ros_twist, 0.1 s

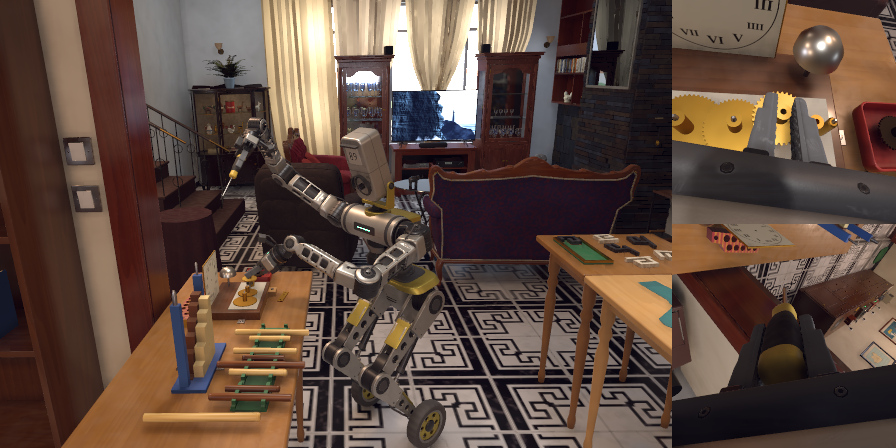R 480 -284 1234, 67 38 -64, 4 84 54, 29. L 545 -123 881, 53 -63 -57, -76 -65 1, 13. Base. Camera 1307 1345 1553, -59 -75 -29, -78 62 -2

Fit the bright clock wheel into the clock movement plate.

right_twist: {linear: {x: 0.000, y: 0.000, z: 0.000}, angular: {x: 0.00, y: 0.00, z: 0.00}}
right_gripper: {position: 0.019}
left_twist: {linear: {x: 0.000, y: -0.001, z: -0.069}, angular: {x: 0.00, y: 0.00, z: 0.00}}
left_gripper: {position: 0.000}
cmd_vel: {linear: {x: 0.000, y: 0.000}, angular: {z: 0.00}}
